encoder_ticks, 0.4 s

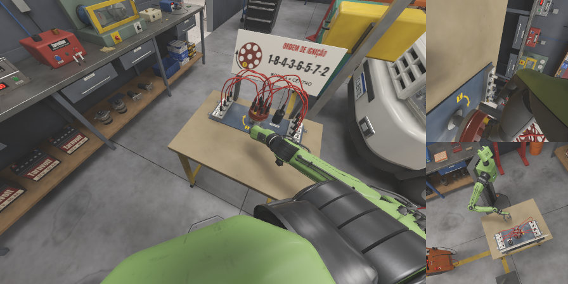R joints -24 55 121 -31 -24, 470 -382 155, 68 -60 -43, 62 78 -12, 27, tips 15 17 125, 15 76 125, 6 43 74, -10 40 66. Torso joints 777. Base. Head -18 56. Camera 117 -23 700, 53 -17 -83, -31 -95 0
1771,2672,3420,1694,1770,27,15,17,125,15,76,125,6,43,74,-10,40,66,777,0,0,2048,1842,2685

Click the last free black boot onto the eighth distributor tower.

1601,2855,3587,1620,1764,36,15,12,125,15,83,125,6,43,73,-10,40,65,777,0,0,2048,1843,2685
